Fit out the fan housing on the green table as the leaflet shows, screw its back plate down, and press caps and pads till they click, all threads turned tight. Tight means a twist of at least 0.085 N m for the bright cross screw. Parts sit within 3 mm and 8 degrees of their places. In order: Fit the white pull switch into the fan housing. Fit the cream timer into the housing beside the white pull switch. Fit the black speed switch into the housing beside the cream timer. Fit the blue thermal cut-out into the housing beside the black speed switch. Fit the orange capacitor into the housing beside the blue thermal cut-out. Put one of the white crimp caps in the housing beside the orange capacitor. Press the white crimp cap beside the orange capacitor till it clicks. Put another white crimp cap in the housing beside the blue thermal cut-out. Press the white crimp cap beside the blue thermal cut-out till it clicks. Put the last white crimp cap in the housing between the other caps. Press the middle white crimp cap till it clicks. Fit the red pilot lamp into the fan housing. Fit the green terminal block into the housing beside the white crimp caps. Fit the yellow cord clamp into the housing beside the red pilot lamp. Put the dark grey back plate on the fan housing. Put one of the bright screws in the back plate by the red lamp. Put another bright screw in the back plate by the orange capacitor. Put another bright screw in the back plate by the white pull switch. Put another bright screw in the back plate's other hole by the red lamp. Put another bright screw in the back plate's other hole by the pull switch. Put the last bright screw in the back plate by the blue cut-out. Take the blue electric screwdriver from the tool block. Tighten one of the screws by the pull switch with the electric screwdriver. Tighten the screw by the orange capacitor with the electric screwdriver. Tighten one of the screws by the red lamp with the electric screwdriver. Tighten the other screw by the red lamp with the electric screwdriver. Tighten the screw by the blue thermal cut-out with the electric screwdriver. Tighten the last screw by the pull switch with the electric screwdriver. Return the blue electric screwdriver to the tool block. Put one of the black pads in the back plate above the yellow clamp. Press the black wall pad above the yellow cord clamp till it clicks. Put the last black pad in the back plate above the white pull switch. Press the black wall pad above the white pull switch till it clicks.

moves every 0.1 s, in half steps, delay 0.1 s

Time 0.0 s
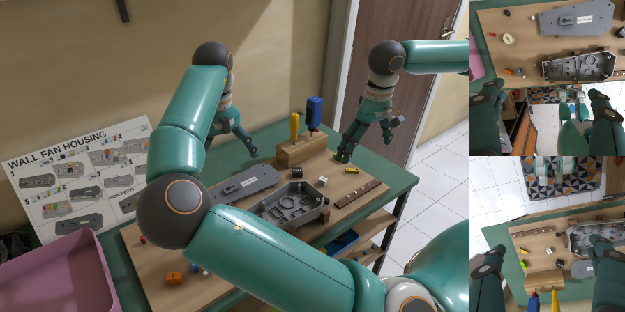C537 R576619407500600500409500459126t500425646i512574647m488574647e649573417 L486605383500600500591500542126t500575645i512426647m488426647e476568312

hold
B503502502
B510509509
B518517517
B526525523
B531529527
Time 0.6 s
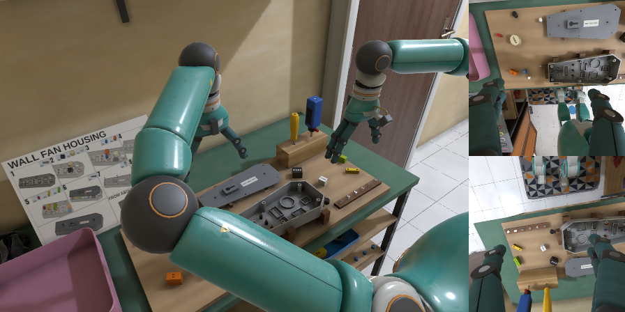C537 R566618409500600500410500456126t500425646i512574647m488574647e641573420 L477605382500600500589500545126t500575645i512426647m488426647e471567311

B532530529
B529528527
B524523522
B517516515
B508507507
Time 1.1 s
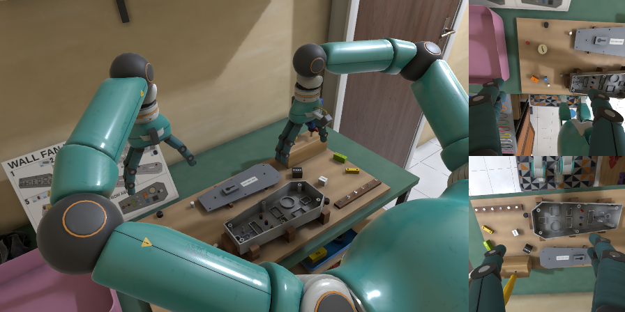C537 R535619413500600500415500448126t500425646i512574647m488574647e608573431 L448606377500600500585500553126t500575645i512426647m488426647e450568305

hold
hold
hold
hold
hold
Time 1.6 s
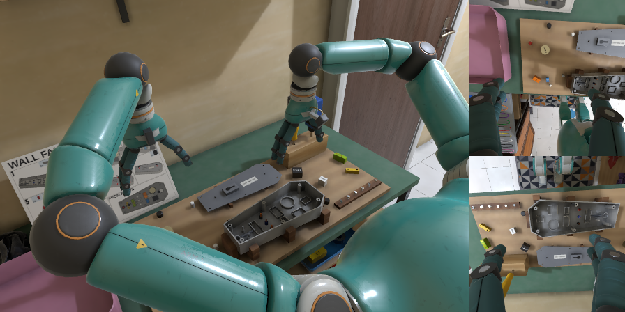C537 R534618413500600500415500447126t500425646i512574647m488574647e604573432 L448605376500600500584500554126t500575645i512426647m488426647e448568305

hold
hold
R508512507t500506500i500494500m500494500 Lt500493500i500507500m500507500
R516526519498500499500t500512500i500488500m500488500 Lt500488500i500512500m500512500
R529544532496502499500 Lt500488500i500512500m500512500
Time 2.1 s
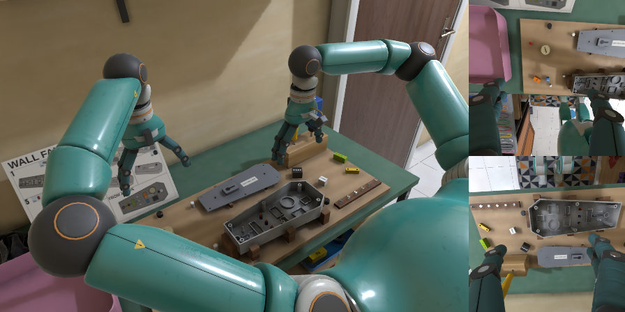C537 R535620414500600500415500447125t500428646i512570647m488570647e605574432 L447605376500600500584500554124t500572646i512430647m488430647e448568305

R538556542497502497500t500510499i500490499m500490499 Lt500490500i500511500m500511500
R542566548495502496500t500507500i500489500m500489500 Lt500493500i500511500m500511500
R543572550494502498500t500506500i500489500m500489500 Lt500495500i500511500m500511500
R544574548495502496500t500505500i500488500m500488500e547534511 Lt500495500i500511500m500511500
R543576546495502496500t500506500i500489500m500489500e544530508 Lt500494500i500511500m500511500
